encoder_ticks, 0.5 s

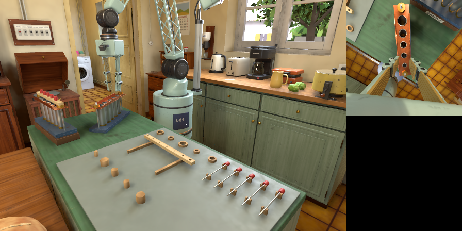R joints 73 9 135 1 36 -25, 168 -443 189, 1 -1 -100, -75 -66 0, 40. Torso joints 38. Base. Camera 1318 -637 426, -85 41 -34, 44 90 0
2880,2151,3581,2058,2454,1759,40,38,0,0,2048

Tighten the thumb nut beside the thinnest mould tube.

2926,2120,3630,2049,2442,1307,40,38,0,0,2048
